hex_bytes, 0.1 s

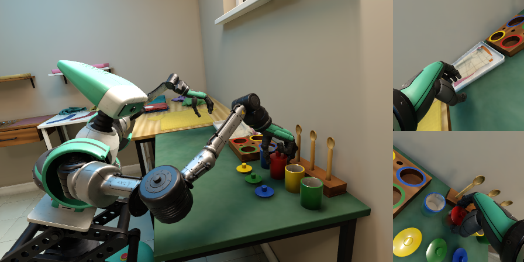R 222 346 677, 0 100 1, 99 0 17, 44, tips 15 17 124, 24 75 125, 6 77 125, -10 40 60, -21 39 54. L 8 287 1138, 18 98 2, -98 18 -11, 41, tips 14 -19 124, 21 -75 125, 4 -75 126, -13 -75 122, -28 -77 109. Base. Camera 1189, -4 31 95, 99 11 0

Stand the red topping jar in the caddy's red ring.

8027FC7BF800800800B14800800800800800800800800800800800800800800800800800800800800800924800800800800800800800800800800800800800800800800800800
